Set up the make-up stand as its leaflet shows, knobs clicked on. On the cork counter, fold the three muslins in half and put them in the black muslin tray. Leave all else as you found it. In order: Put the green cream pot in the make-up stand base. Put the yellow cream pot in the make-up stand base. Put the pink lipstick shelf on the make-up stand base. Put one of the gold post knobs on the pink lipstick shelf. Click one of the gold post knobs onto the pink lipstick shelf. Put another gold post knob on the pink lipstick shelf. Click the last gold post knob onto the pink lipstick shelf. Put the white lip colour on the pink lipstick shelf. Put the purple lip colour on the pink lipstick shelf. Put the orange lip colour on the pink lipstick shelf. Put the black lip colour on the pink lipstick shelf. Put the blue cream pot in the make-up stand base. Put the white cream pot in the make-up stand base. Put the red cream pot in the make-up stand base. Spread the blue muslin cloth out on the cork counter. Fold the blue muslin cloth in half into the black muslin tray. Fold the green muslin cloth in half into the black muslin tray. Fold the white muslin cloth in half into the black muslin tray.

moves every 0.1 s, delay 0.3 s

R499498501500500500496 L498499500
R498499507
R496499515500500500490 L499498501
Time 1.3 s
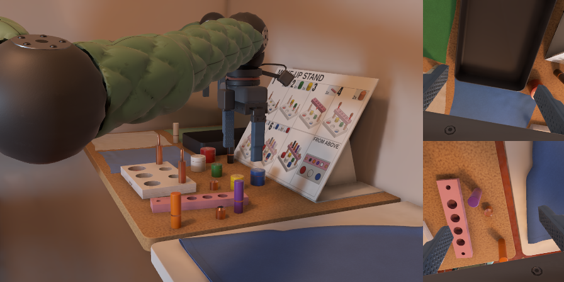C513 R515550471500600500539500408110e459508358 L501543619500600500539500408110e389536652

R494500526
R493501535500500500494
R492501540
R492501541500500499494
R493501541
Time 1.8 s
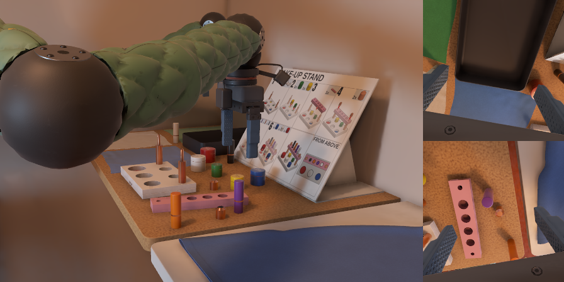C513 R514550479500600500539500408094e463510363 L501543619500600500540500408110e389536652

R492501541500500500493
R492501540
R492501541500500500494
R492501541
R492501541500500499494
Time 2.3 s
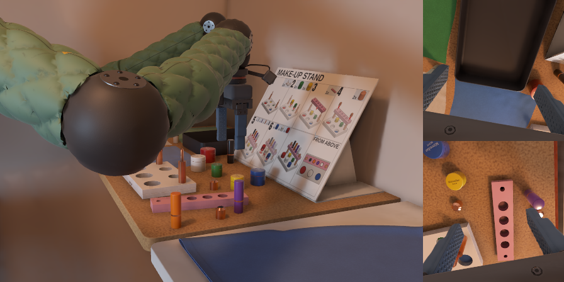C513 R511552500500600500539500408081e472517380 L502543619500600500539500408110e389536651

R492501541e515504539
R492501542501500500493e515501541
R492502541
R492506542500500500496e514497540
R493509536e512493535
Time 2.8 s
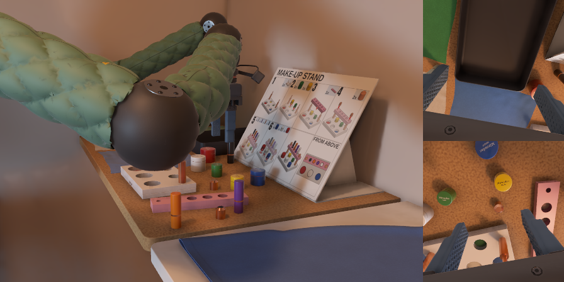C513 R507553523500600500539500408062e480522400 L502543619500600500539500408110e389536651

R495511527e507500527
R497513519
R497513513
R498508508
R499502503501500500497
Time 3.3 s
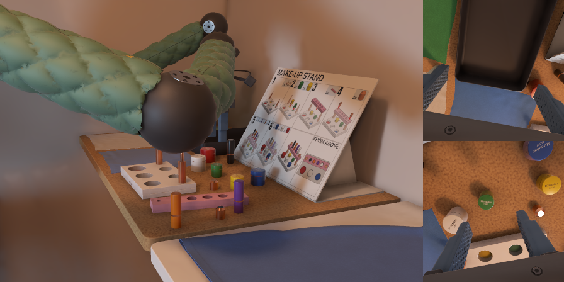C513 R504559541500600499539500408058e486520416 L501543619500600500539500408110e389535651

hold
hold
hold
R499499500
hold
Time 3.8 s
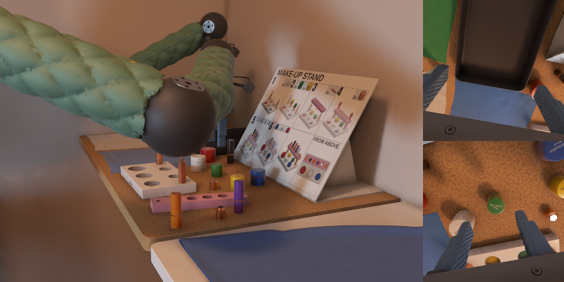C513 R504562544500600500539500408055e486522420 L501543619500600500540500408110e389536652

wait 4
R498497499
hold
hold
R499498500
hold
R499499500
R499505500
R499512499500500500497
R500519499
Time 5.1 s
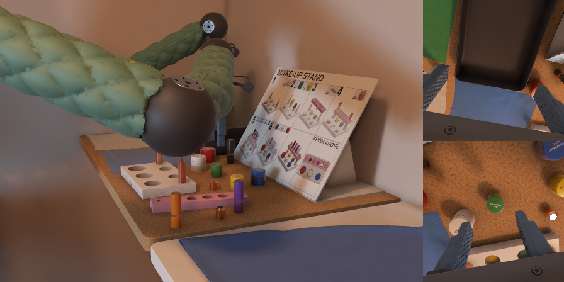C513 R503562544500600500539500408055e486522420 L501543619500600500539500408110e389536652

R500524499500500500495
R500526499
R500525498
R500518499500500499500
R499512499
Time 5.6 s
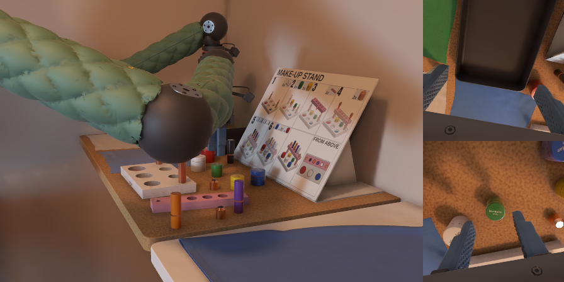C513 R504570544500600500539500408049e484525419 L501543619500600500539500408110e389536652

hold
hold
R499499500
hold
hold
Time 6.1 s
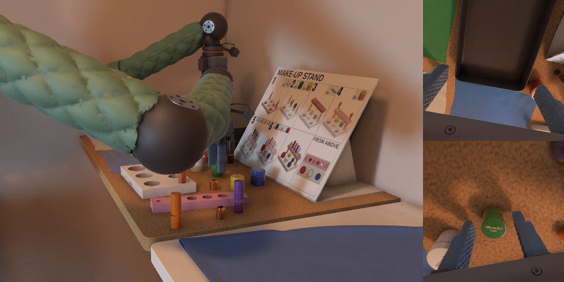C513 R504579543500600500539500408049e483528419 L501543619500600500539500408110e389536652

hold
R499498500500500500495
hold
hold
R499498500500500500495
hold
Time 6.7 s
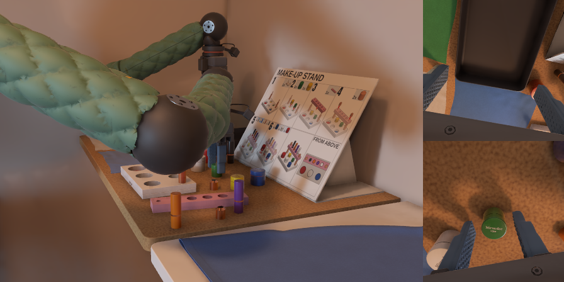C513 R504579544500600500539500408049e483528419 L501543619500600500539500408110e389536652

R499499499500500500495
R499499499
R499499500500500500495
R499498500
R499498500500500500495
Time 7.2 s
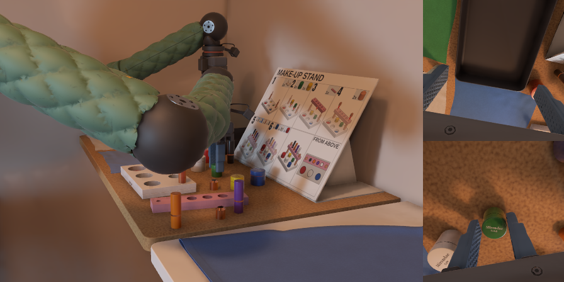C513 R504579544500600500539500408034e483528419 L501543619500600500539500408110e389536652

hold
R499499500500500500495
hold
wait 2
R499489499
R498479499
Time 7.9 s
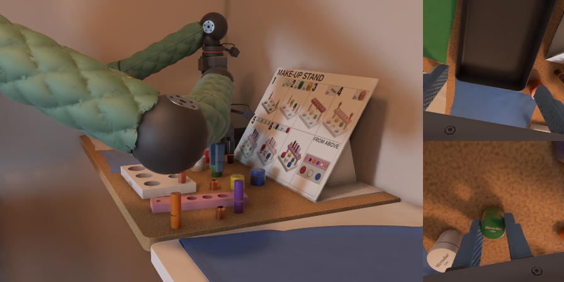C513 R504579544500600500539500408028e483528419 L501543619500600500539500408110e389536652

R497471498
R494467496
R489466492
R483470487
R478477484e498498489
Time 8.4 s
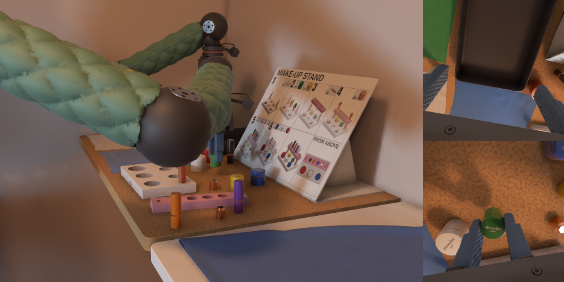C513 R503570543500600500539500408028e484526418 L501543619500600500539500408110e389536652

R474481481e496501487
R471487479
R469492478
R469496479
R473498483
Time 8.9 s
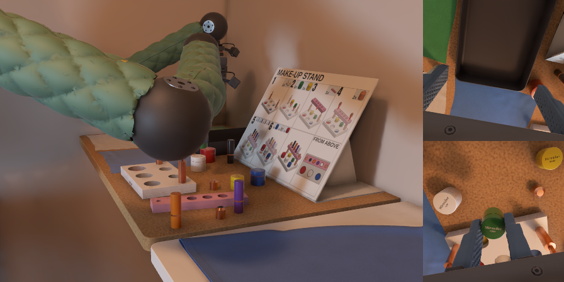C513 R493558535500600500539500408028e484521412 L501543619500600500539500408110e389536652

R479499487
R485499491 L499499500
R491499495
R496499498
hold
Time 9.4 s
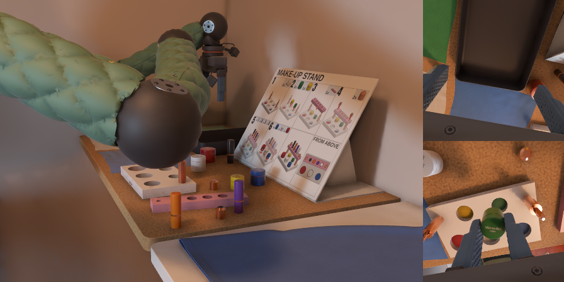C513 R479556526500600500539500408028e481521402 L501543619500600500540500408110e389536652

hold
R499504499
R499510498
R499517498
R499521498
R499522497
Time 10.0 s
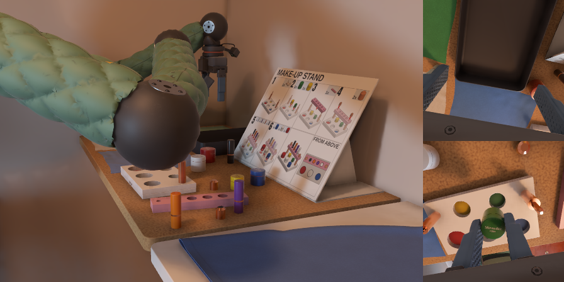C513 R478557525500600500539500408028e480522400 L501543619500600500539500408110e389536651

R499521497
R499517498
R499511499
R499504500
R499500500
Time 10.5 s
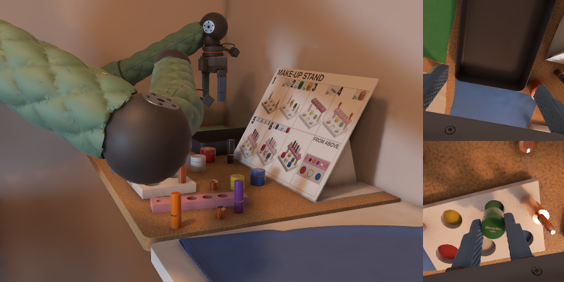C513 R478569523500600500539500408028e478526398 L501543619500600500539500408110e389536651

hold
hold
R499501500
R499504500
R499505500
R499505500
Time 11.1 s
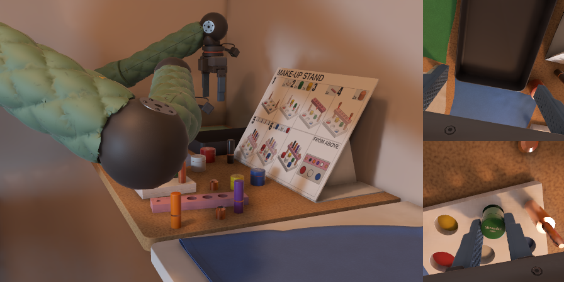C513 R478572523500600500539500408028e477527397 L501543619500600500539500408110e389536651

R499505501
R499504501
hold
R498500500
hold
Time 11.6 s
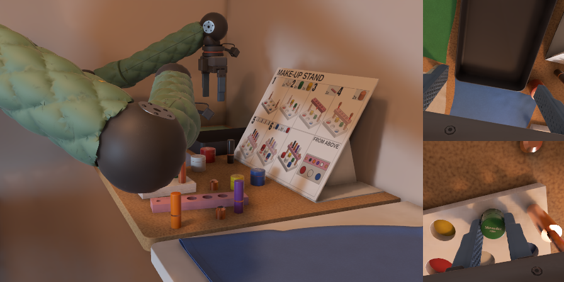C513 R478576523500600500539500408028e476528397 L501543619500600500539500408110e389536651

hold
R499499500500500500514
hold
hold
hold
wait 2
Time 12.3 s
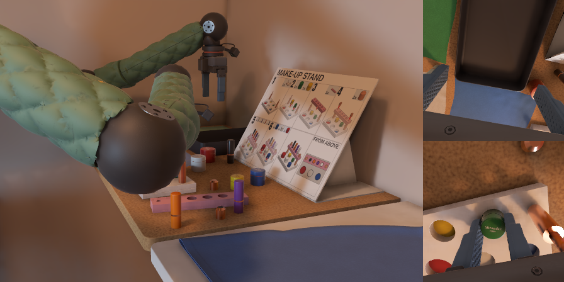C513 R478576523500600500539500408038e476529397 L501543619500600500539500408110e389536651

R499489500
R500479500
R503471501
R509470503500500500503
R520475506
R530483508500500500505
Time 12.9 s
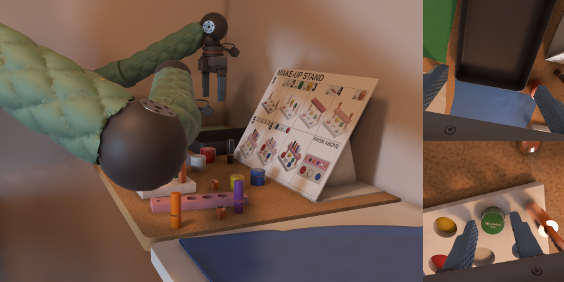C513 R478572523500600500539500408042e477527397 L501543619500600500539500408110e389536651

R536488506
R536493502
R537498494
R537501488500500499504
R536503484
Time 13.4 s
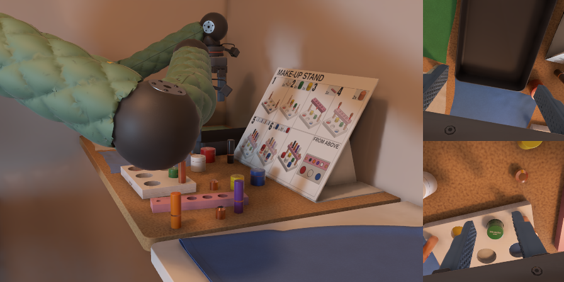C513 R491561526500600500539500408047e481521401 L501543619500600500539500408110e389536651

R533505484
R527513487
R519520491
R510527495
R503528498
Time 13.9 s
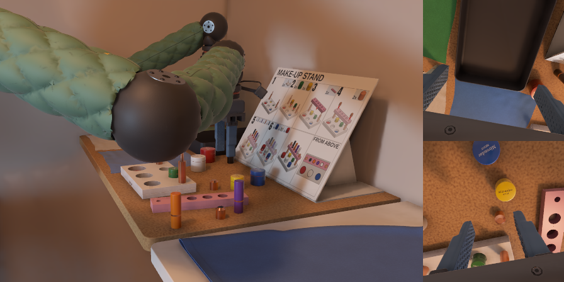C513 R511563520500600500539500408051e480518398 L501543619500600500539500408110e389536651

R499524501
R498516501
R499508500
hold
hold
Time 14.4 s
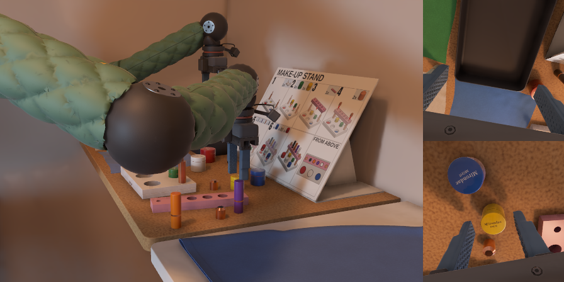C513 R516577518500600500539500408051e479522397 L501543619500600500539500408110e389536652

hold
R498498501500500500495
hold
hold
R499498500500500500495
hold
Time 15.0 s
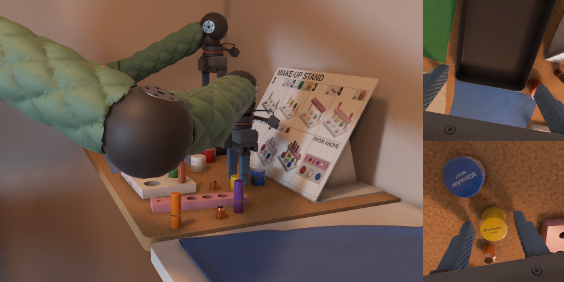C513 R516579518500600500539500408051e478523397 L501543619500600500539500408110e389536651

R499499500500500500495
hold
R499498500500500500495
hold
R499498500500500500495
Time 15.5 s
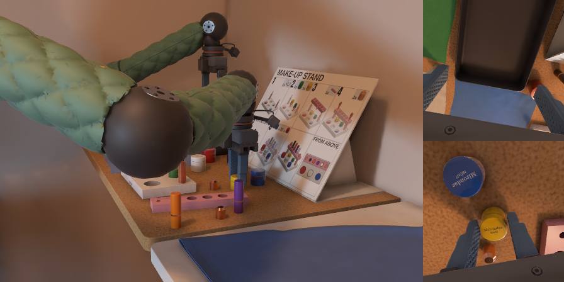C513 R516579518500600500539500408036e478523397 L501543619500600500539500408110e389536651

hold
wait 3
R499488501
R498477501
R496466502
R492463505e506494509
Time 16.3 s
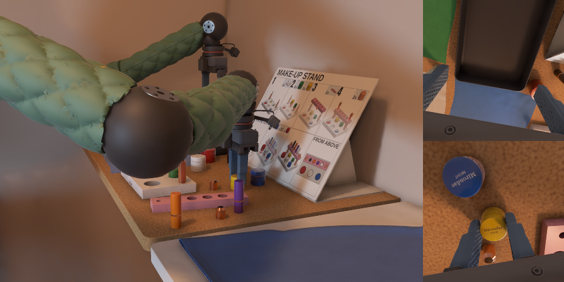C513 R516579517500600500539501408031e478523396 L501543619500600500539500408110e389536651

R482472513
R472485520
R466491524
R463494526
R462495526
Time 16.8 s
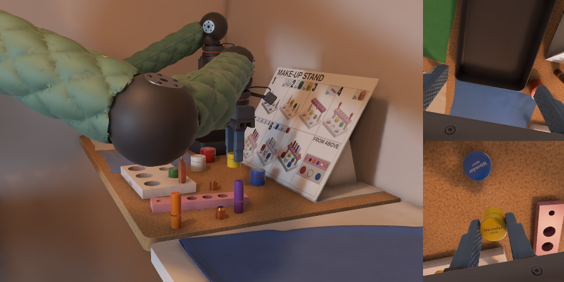C513 R513565520500600501539501408031e480519398 L501543619500600500540500408110e389536652

R461495526
R461496522
R460498519
R457501512
R458505506
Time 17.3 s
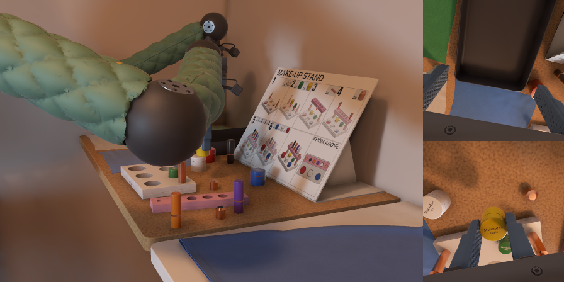C513 R494562533500600500539500408031e483522408 L501543619500600500539500408110e389536651

R469512502
R482518501
R492520500
R497518500
R499510499
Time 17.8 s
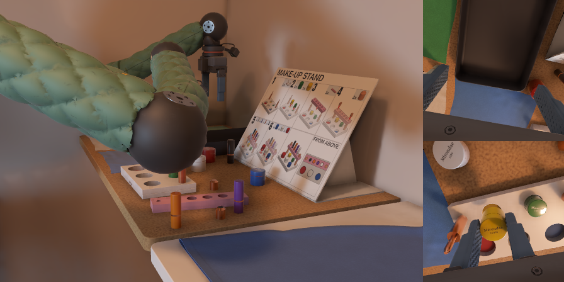C513 R473565539500600500539500408031e482528415 L501543619500600500539500408110e389536651

hold
hold
R499498500
R499499500
R499501500
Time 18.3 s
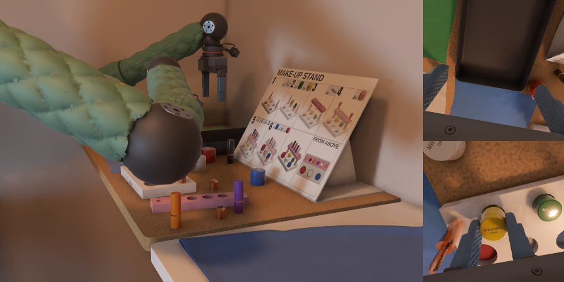C513 R471572539500600500539500408031e481531414 L501543619500600500539500408110e389536651

R499504500
R499505500
R499505500e497507503
R499505500
R499504500
R499502500
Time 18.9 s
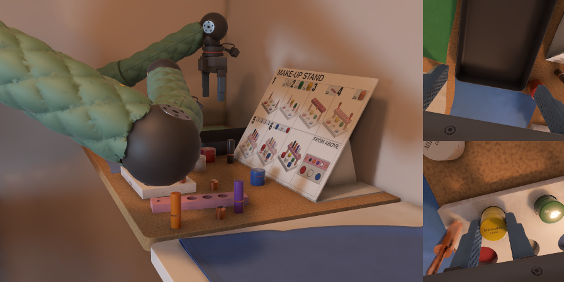C513 R471574539500600500539500408031e480532414 L501543619500600500539500408110e389536651

hold
hold
R499499499500500500513
hold
hold
R499499500
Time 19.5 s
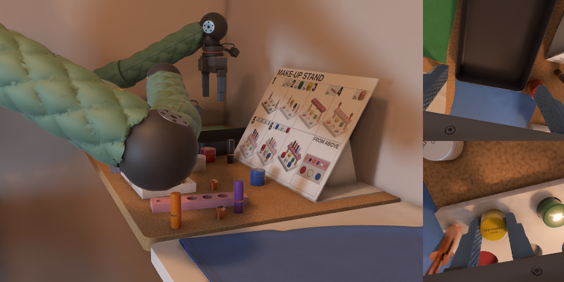C513 R471576539500600500539500408031e479533414 L501543619500600500539500408110e389536651

hold
hold
R499488500
R499477500
R499466500
R499460499
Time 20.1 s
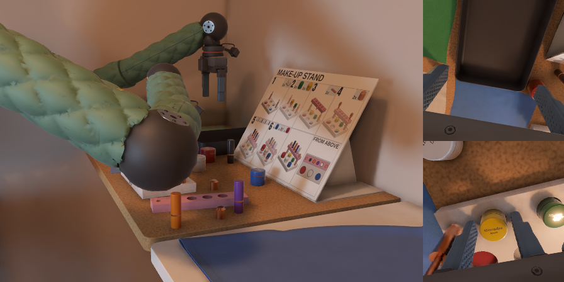C513 R471576539500600500539500408044e479533414 L501543619500600500539500408110e389536651

R501458497e513470502
R503463492500500500503e512467497
R507473483500501500500e505476486
R510484474499503500506
R514491466500504500500
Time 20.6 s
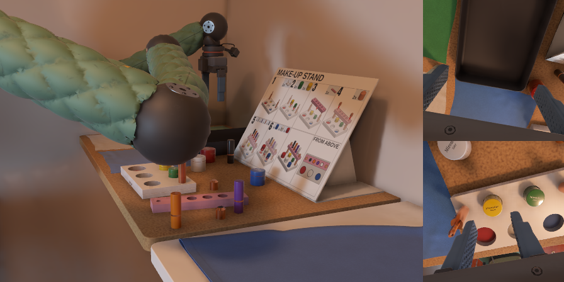C513 R472557538500600500539500408044e484524415 L501543619500600500539500408110e389536651

R517496461500503500503
R517499459500503500500
R517499459500504500503
R517499460500504500500
R517499460499504500503
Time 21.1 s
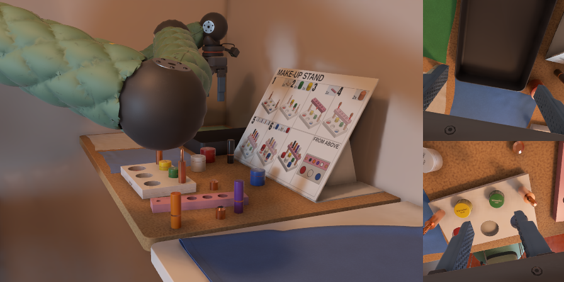C513 R479551522500600500535500406053e482515400 L501543619500600500539500408110e389536651

R517499461499503500500
R517499462500503500503
R515503465500503499500
R512509471500503499500
R508520481500502500500
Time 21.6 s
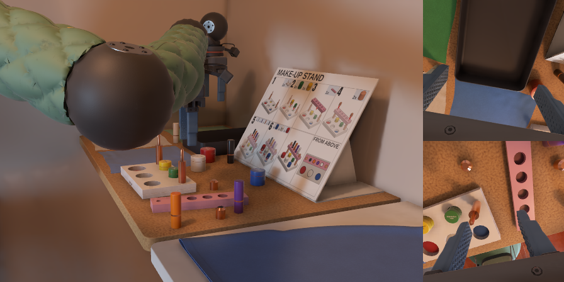C513 R489552501500600500529500404062e474509379 L501543619500600500540500408110e389536651

R504530489
R501537496
R499540499
R498537501
R499534501
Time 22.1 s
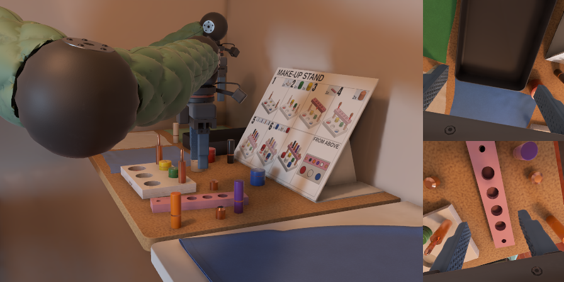C513 R494562489500600500525500403062e466508366 L501543619500600500540500408110e389536652

R499527500
R498518500
R499508500
hold
R499498501
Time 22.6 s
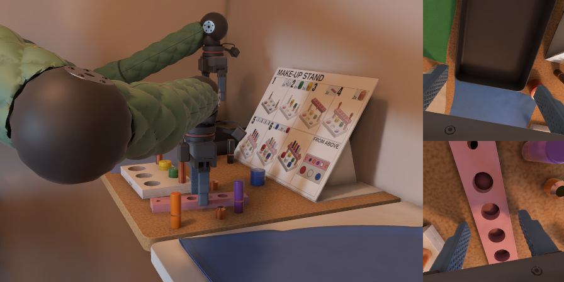C513 R494581489500600500525500403062e464515367 L502543619500600500539500408110e389536651

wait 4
R499498501
hold
hold
hold
R499499501500500500493
hold
R499498500500500500493
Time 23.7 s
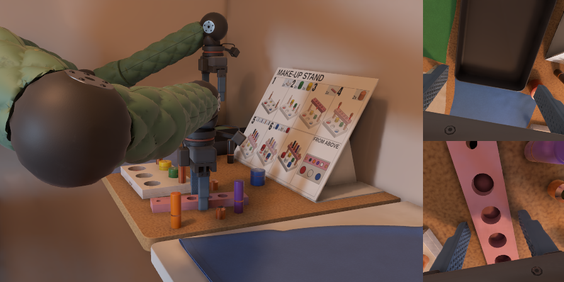C513 R494582489500600500525500403062e464516367 L501543619500600500539500408110e389536651

R498498500
R498498500500500500493
hold
R499500501500500500493
hold
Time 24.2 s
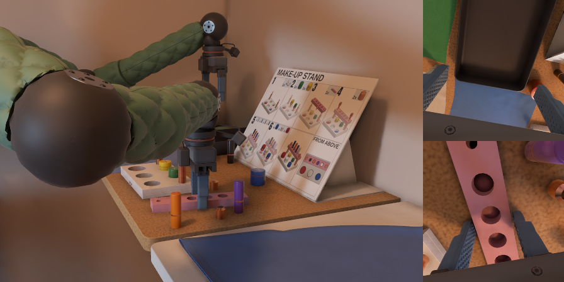C513 R494582489500600500525500403042e464516367 L501543619500600500539500408110e389536651

hold
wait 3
R499489500
R499477500
R499465501
R499457501
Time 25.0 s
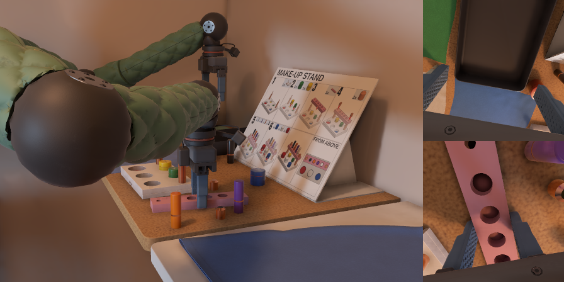C513 R494582489500600500525500403042e464516367 L501543619500600500539500408110e389536651

R498455501499501500500
R498456502500503500500e509485506
R497461505500509500500
R496466508500514500500
R493476513500517500500
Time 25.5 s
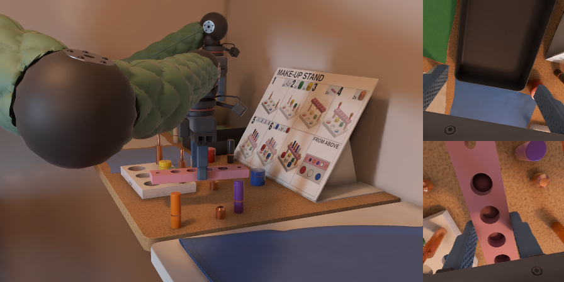C513 R494565489500600500525500403042e466511367 L501543619500600500539500408110e389536652

R492486516500517500500
R490493519500518500500
R490497520500517500500
R489498520500517500500
R489498520500517500500
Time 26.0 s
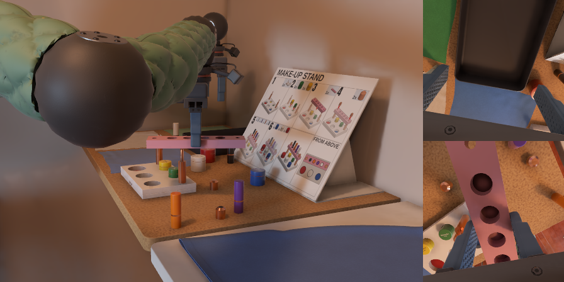C513 R492550494500600500500500400042e470507371 L501543619500600500540500408110e389536651

R489498520500517500500
R490499520500517500500
R490499520500517499500
R490498520500517499500
R490498520500517500500
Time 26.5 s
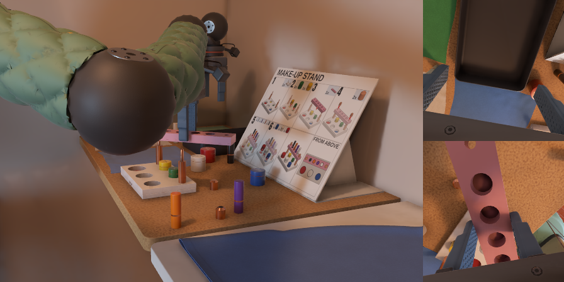C513 R487550505500600500468500405042e474512381 L501543619500600500539500408110e389536651

R490498519500517500500
R490498519500517500500
R489498520500517500500
R490498520500517500500e510499522
R490498520500517500500e512490521
